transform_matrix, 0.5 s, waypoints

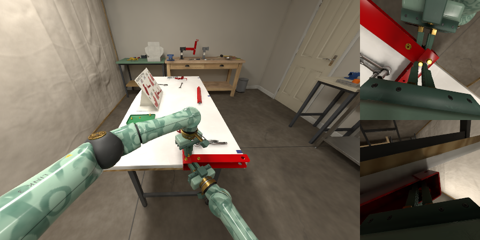R 545 -45 36, 87 49 1, -49 87 0, 10. L 558 -38 71, 0 0 -100, -47 89 0, 10. Base. Head 0 35. Camera 178 0 532, 82 0 -57, 0 -100 0
right matrix: 0.008 -0.493 0.870 0.545 0.002 0.870 0.493 -0.045 -1.000 -0.002 0.008 0.036; gripper: 0.010
left matrix: -0.885 -0.465 0.005 0.558 -0.465 0.885 -0.003 -0.038 -0.003 -0.005 -1.000 0.071; gripper: 0.010
base: 0.000 0.000 0.000
head: 0.001 0.612

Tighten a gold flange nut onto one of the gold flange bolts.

right matrix: 0.008 -0.492 0.871 0.546 0.001 0.871 0.492 -0.045 -1.000 -0.003 0.008 0.036; gripper: 0.000
left matrix: -0.991 0.134 0.001 0.558 0.134 0.991 -0.005 -0.041 -0.001 -0.005 -1.000 0.070; gripper: 0.000
